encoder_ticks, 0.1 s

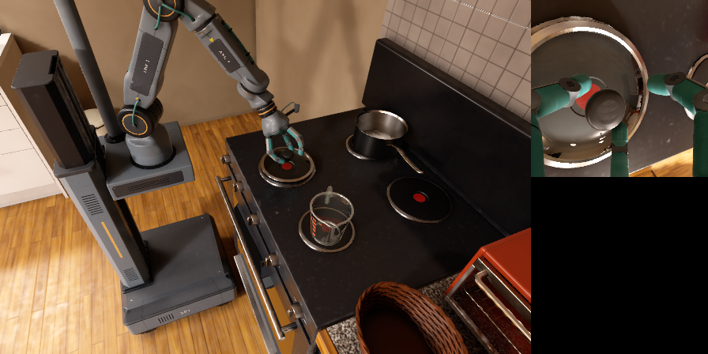R joints 25 19 125 -78 18 151, 487 -269 975, 35 -44 -83, -42 -86 28, 60, tips 0 -38 146, 32 19 147, -32 19 147. Torso joints 493. Camera 113 -1005 1656, 26 67 -69, 93 -36 0
2334,2264,3476,1158,2247,3770,60,0,-38,146,32,19,147,-32,19,147,493

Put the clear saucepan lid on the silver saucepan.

2333,2264,3476,1157,2247,3770,45,0,-27,146,22,13,147,-22,13,147,493
